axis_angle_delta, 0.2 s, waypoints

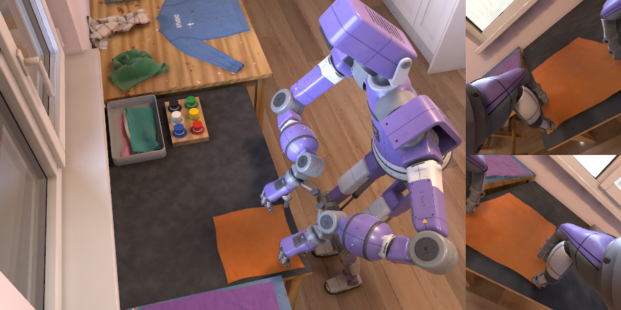R 399 84 28, 3 0 -100, 100 0 3, 35, tips 12 5 124, 21 55 126, 4 54 125, -13 57 121. L 401 269 30, 2 0 -100, -100 1 -2, 35, tips 12 -4 124, 21 -55 125, 4 -55 125, -13 -56 122. Base. Camera 720 893 1392, -13 -61 -78, -98 22 -1

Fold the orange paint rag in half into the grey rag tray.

right position: 0.0 0.0 -1.5; rotation: 0.93 -0.36 0.08 0.1; gripper: 3.5; thumb: 0.0 0.0 0.0; index: 0.0 0.0 0.0; middle: 0.0 0.0 0.0; ring: 0.0 0.0 0.0
left position: 0.0 0.0 -1.8; gripper: 3.5; thumb: 0.0 0.0 0.0; index: 0.0 0.0 0.0; middle: 0.0 0.0 0.0; ring: 0.0 0.0 0.0
base: 0.0 0.0 0.0
